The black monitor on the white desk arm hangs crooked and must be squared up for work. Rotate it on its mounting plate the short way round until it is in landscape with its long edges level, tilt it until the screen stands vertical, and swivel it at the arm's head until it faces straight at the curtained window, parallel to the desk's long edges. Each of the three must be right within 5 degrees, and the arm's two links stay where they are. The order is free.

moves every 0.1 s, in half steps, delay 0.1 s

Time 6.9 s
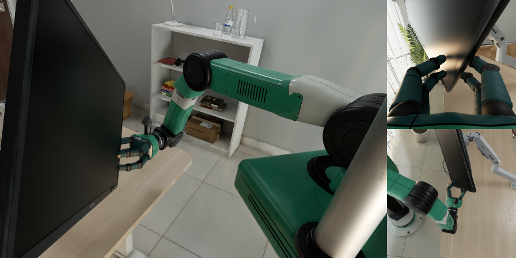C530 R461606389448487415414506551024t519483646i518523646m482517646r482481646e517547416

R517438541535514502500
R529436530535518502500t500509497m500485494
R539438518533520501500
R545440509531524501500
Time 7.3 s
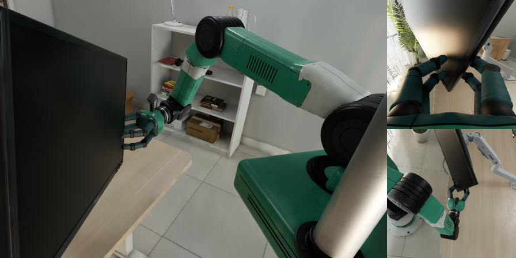C530 R463595397442507419419492558025t519485645i518525647m482519647r482483646e523525419

R551444497529526500500
R555448488526528498500
R560452476522530497500
R562458466518532496500
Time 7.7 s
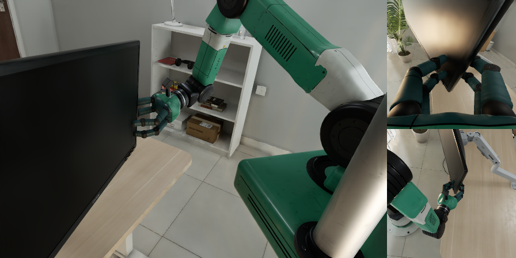C530 R472585398429523434430480568025t519485646i518525647m482519647r482483646e534500415

R563470453514534497500t500507498
R560482446508534498500i500483494
R547492453504528499500
R530496469502520500500m500483493
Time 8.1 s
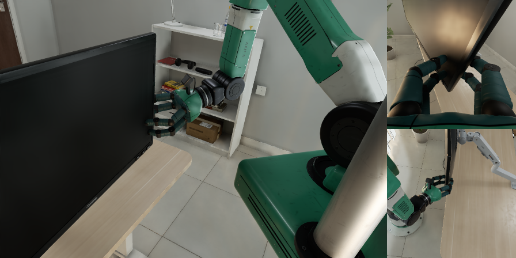C530 R483579389417531454446474580025t519485646i518525647m482519647r482483646e542485408

R515498486
hold
hold
hold
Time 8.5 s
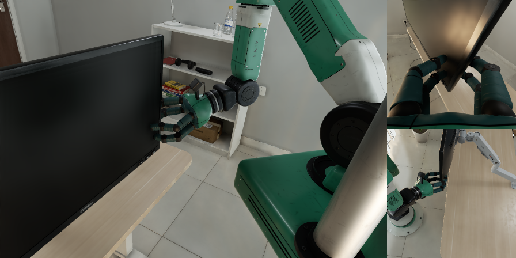C530 R486578385414532461452474584024t519484646i518525647m482518647r482483646e543483406

R502500500500500500500
hold
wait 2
R500500500500500500500
hold
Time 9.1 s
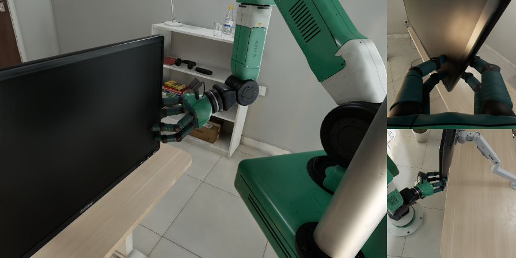C530 R486578385414533460452475584024t519484646i518525647m482518647r482483646e543482406

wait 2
Rt500505498i500488496m500488495r500509497
Rt500502499i500497499m500497499r500503499
Rt500499500i500501500m500501500r500499500
Rt500497500i500504500m500504500r500497500
Rt500494500i500505500m500506500r500494500
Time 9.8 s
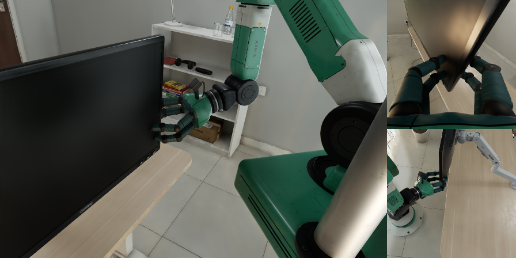C530 R486578385414533460451475584027t519483646i518526647m482520647r482482646e543482406

Rt500479500i500518499m500519499r500480500
Rt500469500i500527500m500528500r500470501
Rt500473500i500522500m500525500
Rt500485500i500510500
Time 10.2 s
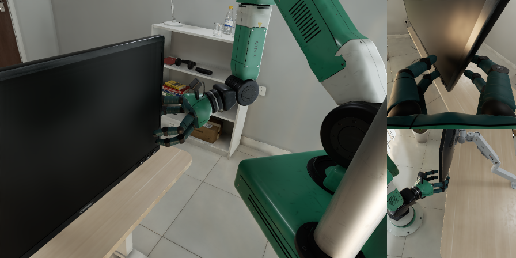C530 R486578385414533460452475584071t519458647i518545647m482540647r482460647e543482406

hold
Rr500497500
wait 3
R502500502
R506500511500502502500
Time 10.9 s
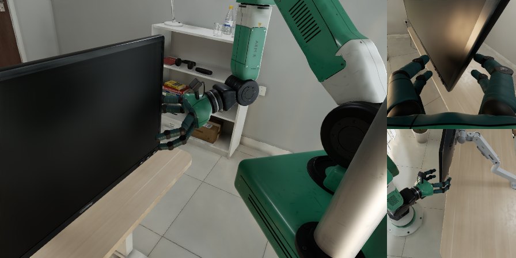C530 R486578385414533460452475584085t519450647i518551647m482550647r482450647e543482406

R515500521
R530500534
R547500539
R567500534
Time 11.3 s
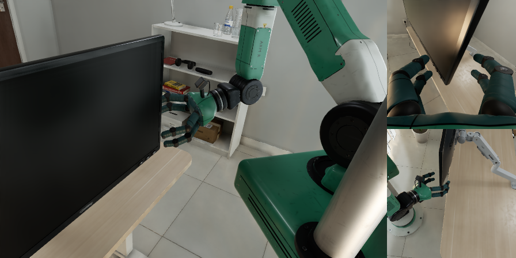C530 R490578390413532461453474584085t519449647i518551647m482550647r482450647e546483409

R581500523
R590502509
R585502497
R564502492
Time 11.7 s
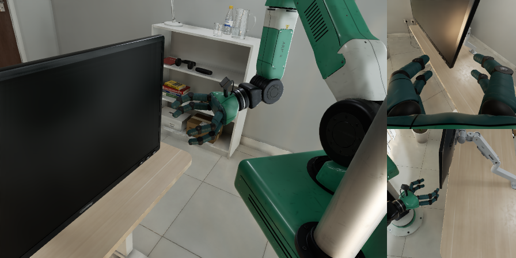C530 R507578394413532462453474584085t519449647i518551647m482550647r482450647e560483415

R539500493500500500500
R515500495
hold
R500500500
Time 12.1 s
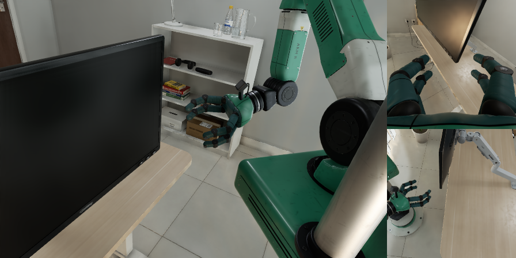C530 R514578392413532462453474584085t519449647i518551647m482550647r482450647e568483417

hold
hold
hold
hold
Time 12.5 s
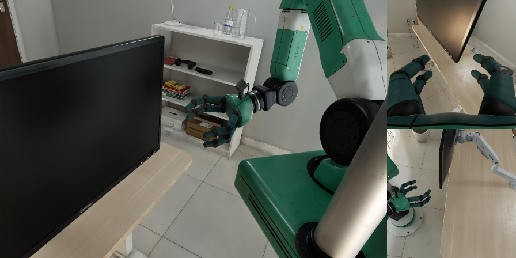C530 R514578392413532462453474584085t519449647i518551647m482550647r482450647e568483417

hold
hold
hold
hold
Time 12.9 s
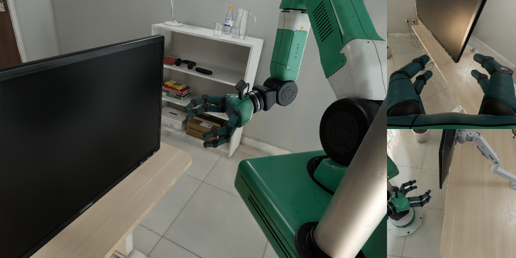C530 R514578392413532462453474584085t519449647i518551647m482550647r482450647e568483417

done
